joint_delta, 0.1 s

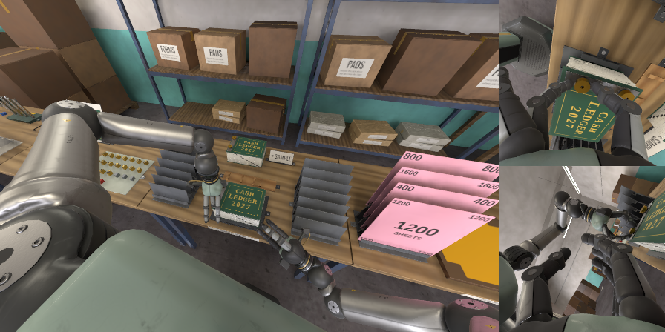R joints 45 30 -127 91 65 37 -143, 344 70 192, 14 90 41, 42 32 -85, 32, tips 0 -27 146, 23 9 146, 0 23 147, -23 23 147. L joints 90 63 -114 119 -69 -11 -13, 408 317 112, 0 0 -100, 92 39 0, 29, tips 0 24 144, 23 -102 129, 0 -22 146, -23 -102 129. Torso joints 865. Base. Camera 126 34 750, 60 27 -75, 41 -91 0

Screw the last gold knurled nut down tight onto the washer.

R500500500500500500500499t500500500i500500500m500500500r500501500 L500500500499500501484493t500496500i500500500m500504500r500500500 B500500500
